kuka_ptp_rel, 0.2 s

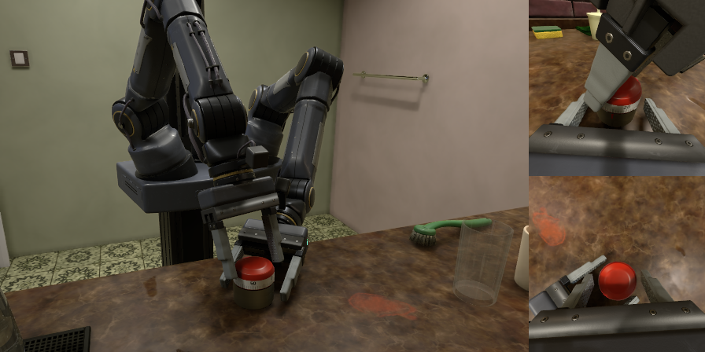R joints -22 47 -36 87 17 26 162, 626 -222 63, 43 2 -90, 4 -100 0, 75. L joints -21 77 5 75 140 28 3, 622 -218 21, 55 -76 -34, -81 -59 0, 87. Torso joints 516. Camera 1060 -506 352, -79 55 -29, 57 82 2

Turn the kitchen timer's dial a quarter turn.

R: PTP_REL {A1 -0.26, A2 -0.41, A3 -0.23, A4 0.21, A5 -0.10, A6 0.24, A7 0.03}
L: PTP_REL {A1 0.04, A2 -0.48, A3 -0.15, A4 0.83, A5 0.23, A6 0.37, A7 -0.22}
